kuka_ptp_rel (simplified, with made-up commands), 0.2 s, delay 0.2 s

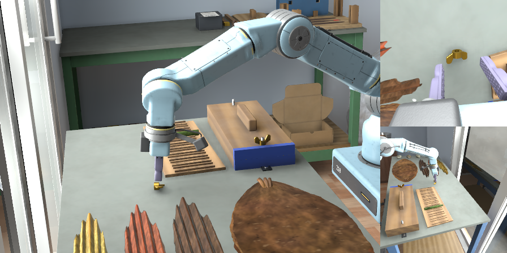R joints -20 52 -4 59 -20 74 2, 708 201 49, 11 -1 -99, -10 -99 0, 55. Torso joints 397. Camera 814 1495 627, -13 -93 -34, -99 16 -5

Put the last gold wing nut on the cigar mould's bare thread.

PTP_REL {A1 0.01, A2 -0.06, A3 -0.03, A4 0.08, A5 0.06, A6 0.02, A7 0.25}
